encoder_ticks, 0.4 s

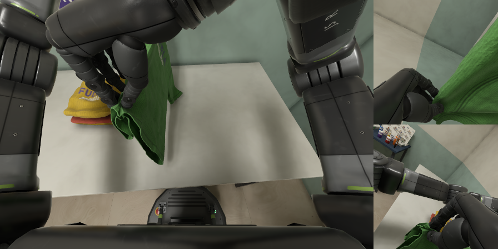R joints 102 12 -46 119 -85 76 -154, 267 102 325, -2 29 -96, 4 96 29, 1, tips 14 35 125, 21 50 126, 6 51 126, -12 48 122, -28 49 110. L joints 105 21 -51 46 104 -77 -68, 685 104 323, 43 -28 -86, 0 95 -31, 0, tips 15 -41 125, 20 -56 125, 1 -51 127, -13 -47 122, -28 -49 109. Torso joints 191. Base. Head 0 50. Camera 144 1 459, 52 0 -86, 0 -100 0
3211,2185,1522,3402,1085,2917,293,1,14,35,125,21,50,126,6,51,126,-12,48,122,-28,49,110,3241,2286,1468,2569,3231,1168,1277,0,15,-41,125,20,-56,125,1,-51,127,-13,-47,122,-28,-49,109,191,0,0,2048,2049,2617

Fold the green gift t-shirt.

3286,2170,1500,3340,1102,2857,288,0,20,71,108,19,29,116,5,40,120,-12,48,122,-28,49,110,3281,2295,1493,2515,3249,1143,1247,0,20,-76,106,20,-40,118,5,-38,120,-13,-47,122,-28,-50,109,191,0,0,2048,2051,2617
